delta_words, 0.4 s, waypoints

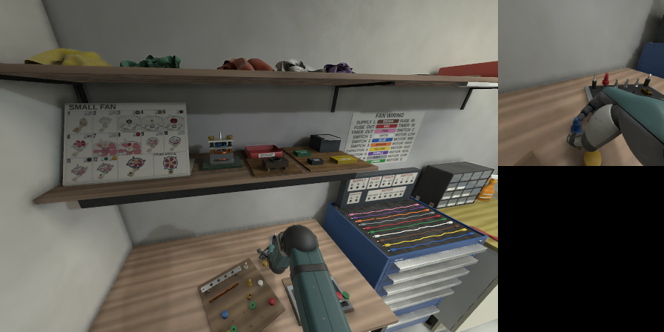R 80 852 697, -52 77 37, 58 0 81, 16, tips 15 25 125, 15 68 125, 6 44 73. Base. Camera 872, 0 39 92, 100 0 0

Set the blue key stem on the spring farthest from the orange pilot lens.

R left 2 up 5 away 2 tipnear 9 ccw 17 tipright 19t500500500i500500500m499500501 B500500500
